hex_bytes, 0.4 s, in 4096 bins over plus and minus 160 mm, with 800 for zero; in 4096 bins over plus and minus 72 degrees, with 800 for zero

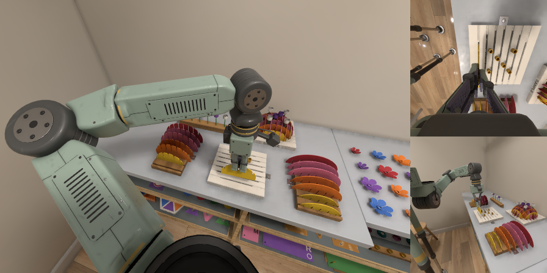R 103 402 288, 7 100 -2, 30 0 95, 1. Base. Camera 513, 0 70 72, 100 0 0

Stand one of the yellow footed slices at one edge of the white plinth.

811802916800800800FF7800800800
